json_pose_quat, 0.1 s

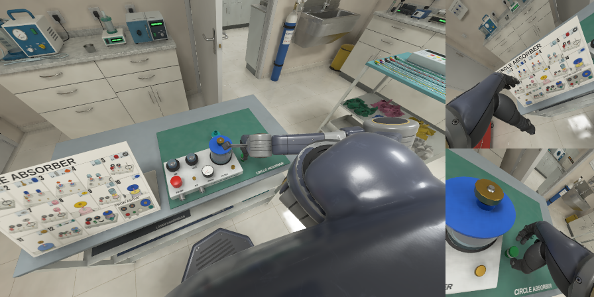R 377 -315 66, 0 0 -100, 86 -50 0, 41, tips 15 19 124, 24 75 125, 6 75 126, -10 40 66, -22 39 59. L 319 370 309, 0 0 -100, -100 0 0, 96, tips 15 12 123, 21 -106 124, 4 -106 125, -13 -107 122, -28 -104 102. Base. Head -30 54. Camera 95 -37 627, 51 -30 -81, -50 -86 0
{"right": {"position": [0.377, -0.315, 0.066], "rotation": [0.002, 0.867, 0.498, 0.001], "gripper": 0.041, "thumb": [0.015, 0.019, 0.124], "index": [0.024, 0.075, 0.125], "middle": [0.006, 0.075, 0.126], "ring": [-0.010, 0.040, 0.066], "little": [-0.022, 0.039, 0.059]}, "left": {"position": [0.319, 0.370, 0.309], "rotation": [0.002, 0.707, -0.707, 0.000], "gripper": 0.096, "thumb": [0.015, 0.012, 0.123], "index": [0.021, -0.106, 0.124], "middle": [0.004, -0.106, 0.125], "ring": [-0.013, -0.107, 0.122], "little": [-0.028, -0.104, 0.102]}, "base": [0.000, 0.000, 0.000], "head": [-0.528, 0.941]}

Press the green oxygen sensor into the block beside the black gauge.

{"right": {"position": [0.376, -0.316, 0.053], "rotation": [0.000, 0.865, 0.502, 0.004], "gripper": 0.032, "thumb": [0.015, 0.024, 0.124], "index": [0.024, 0.073, 0.125], "middle": [0.006, 0.072, 0.125], "ring": [-0.010, 0.040, 0.065], "little": [-0.021, 0.039, 0.059]}}
